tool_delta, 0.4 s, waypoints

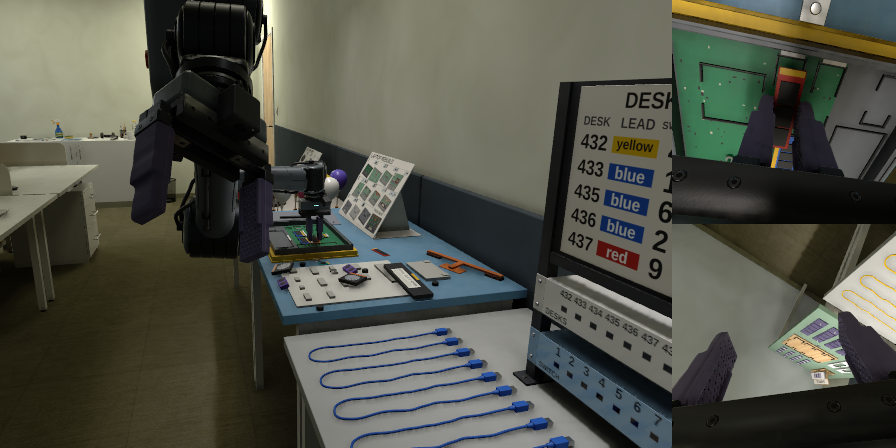R -102 101 381, 8 74 -67, 61 49 62, 94. L -65 434 1525, 0 100 0, -96 0 -28, 21. Base. Camera 490, 0 25 97, 100 -1 0

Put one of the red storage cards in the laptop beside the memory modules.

R500500500 L501500512500500500494 B500500500
